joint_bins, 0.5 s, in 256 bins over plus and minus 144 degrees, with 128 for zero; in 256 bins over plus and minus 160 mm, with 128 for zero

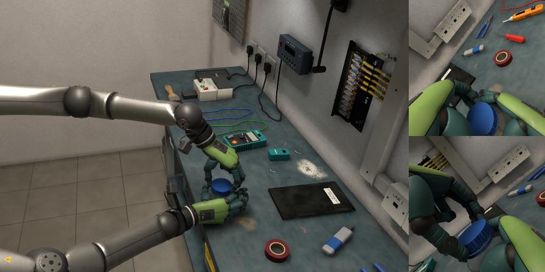R joints 57 -5 -80 35 110 25 32, 772 139 58, 50 85 -15, 86 -48 14, 96, tips 15 -11 123, 21 104 125, 4 106 125, -13 107 121, -28 104 102. L joints 74 19 -67 55 61 -59 10, 754 112 102, -1 0 -100, -92 39 1, 49, tips 16 -14 124, 24 -77 125, 6 -78 125, -10 -43 56, -22 -41 51. Camera 554 -650 784, 16 82 -55, 99 -17 3

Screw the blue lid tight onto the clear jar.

128 129 128 130 127 127 129 255 128 127 128 128 128 128 128 128 128 128 128 128 128 128 128 128 128 128 128 128 128 128 92 126 152 138 129 116 131 128 116 133 128 128 128 128 128 128
